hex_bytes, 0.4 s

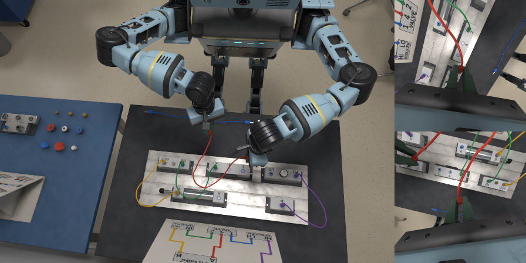R -36 903 368, 8 97 -25, -95 0 -32, 12. L 95 934 276, -15 99 -1, -4 0 100, 12. Base. Camera 1154, -8 92 37, 100 9 0

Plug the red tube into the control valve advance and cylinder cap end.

8E87498996ECA45A9DFFF9906DD87B81AA0F78AFFF800800800
